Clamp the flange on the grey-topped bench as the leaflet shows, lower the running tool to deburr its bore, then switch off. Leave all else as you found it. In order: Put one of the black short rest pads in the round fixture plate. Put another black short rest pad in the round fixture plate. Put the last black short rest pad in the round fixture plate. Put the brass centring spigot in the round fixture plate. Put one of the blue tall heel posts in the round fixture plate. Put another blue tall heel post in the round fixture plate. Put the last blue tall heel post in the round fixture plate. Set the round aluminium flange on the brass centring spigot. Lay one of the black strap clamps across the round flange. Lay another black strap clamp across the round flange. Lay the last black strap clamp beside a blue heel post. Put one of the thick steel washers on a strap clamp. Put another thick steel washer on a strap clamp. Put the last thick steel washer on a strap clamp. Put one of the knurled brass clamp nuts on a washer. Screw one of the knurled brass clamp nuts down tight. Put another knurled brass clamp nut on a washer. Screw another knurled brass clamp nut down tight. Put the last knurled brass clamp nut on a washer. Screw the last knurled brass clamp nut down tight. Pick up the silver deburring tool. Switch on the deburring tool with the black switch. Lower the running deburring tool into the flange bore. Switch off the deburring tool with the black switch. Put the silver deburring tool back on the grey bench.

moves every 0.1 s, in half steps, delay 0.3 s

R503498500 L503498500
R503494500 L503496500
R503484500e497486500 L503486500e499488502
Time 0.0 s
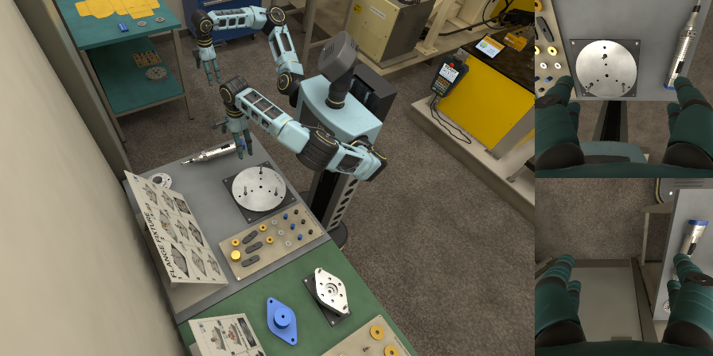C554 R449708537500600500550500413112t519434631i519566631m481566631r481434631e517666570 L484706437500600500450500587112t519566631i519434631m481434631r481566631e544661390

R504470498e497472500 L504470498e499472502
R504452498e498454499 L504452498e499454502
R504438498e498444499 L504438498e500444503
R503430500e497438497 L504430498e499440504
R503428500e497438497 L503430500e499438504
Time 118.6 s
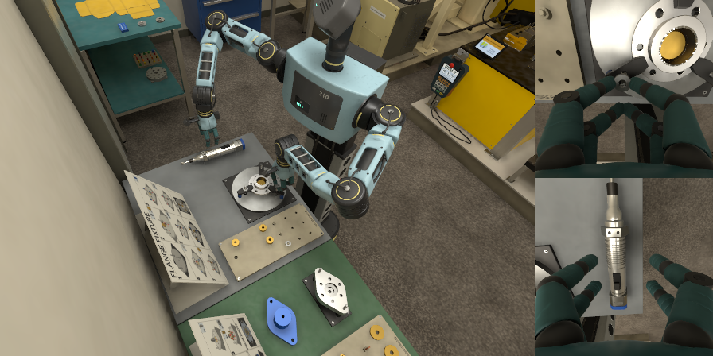C554 R452746479500600500458500591059t519462631i519538631m481537631r481462631e464664550 L527753426500600500450500587013t518513630i519484631m481495630r481505630e567679363

L502508501
L502510501
L502510501t501478489i500536477
L503508500
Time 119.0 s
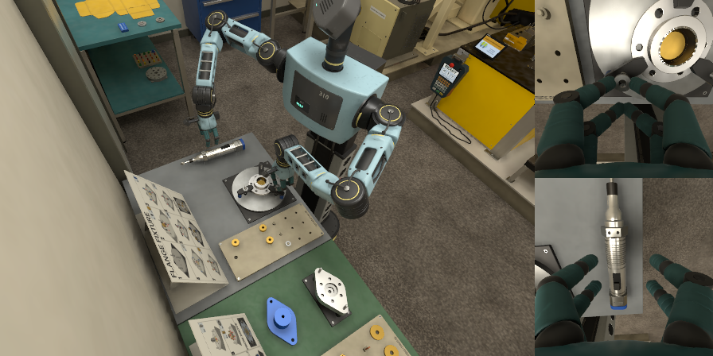C554 R452746479500600500458500591059t519462631i519538631m481537631r481462631e464664550 L527754426500600500450500587013t518513630i519484631m481495630r481505630e567680364

hold
hold
hold
hold
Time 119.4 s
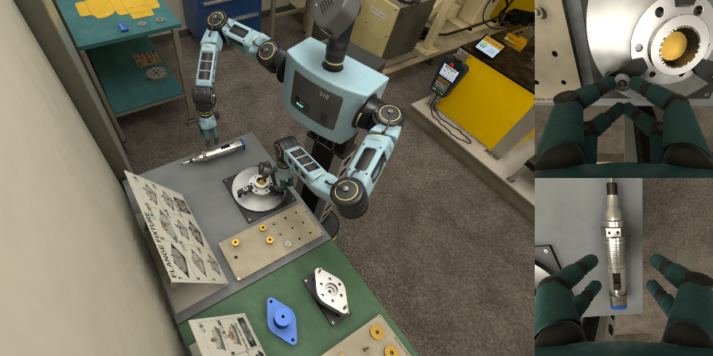C554 R452746479500600500458500591059t519462631i519538631m481537631r481462631e464664550 L527755426500600500451500587013t519513630i519484631m481495630r481505630e567680364

L503504500t500489495i500520491m500517490r500483490
L503508500t499500500i500499500m500499500r500499500
L503514500t500502500i500498500m500498500r500502500
L503514500t500504500i500496500m500496500r500504500
Lt500511500i500490500m500485500r500516500
L503500500t500513501i500489500m500485501
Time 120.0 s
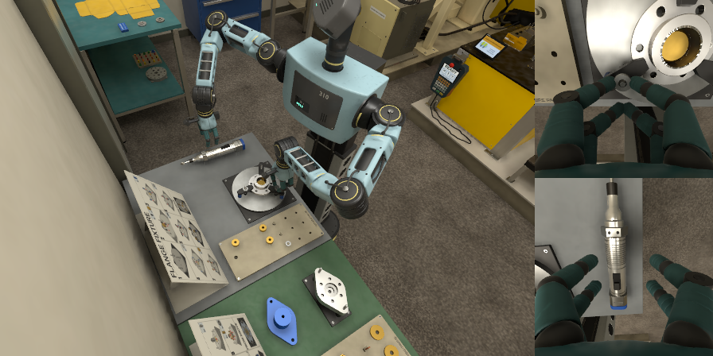C554 R452746479500600500458500591059t519462631i519538631m481537631r481462631e464664550 L527756426500600500450500587015t519514630i519482631m481494630r481506630e567681364

L504466498t500507501i500494500m500487501r500514501
L505434488500504500500t500501500i500499500m500493500
L510426456500508500500t500498500i500503500
L518438422500516500500m500498500
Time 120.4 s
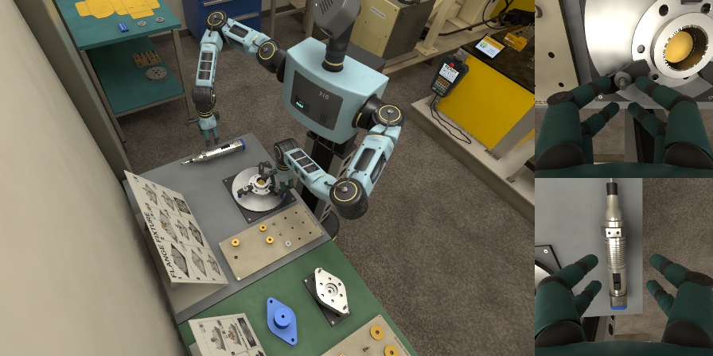C554 R452746479500600500458500591059t519462631i519538631m481537631r481462631e464664550 L527757426500600500450500587035t519525631i519474631m481481631r481518631e567681364

L525462388501518498500
L529480371501522498500
L530490364500522500500
L531496362500522500500
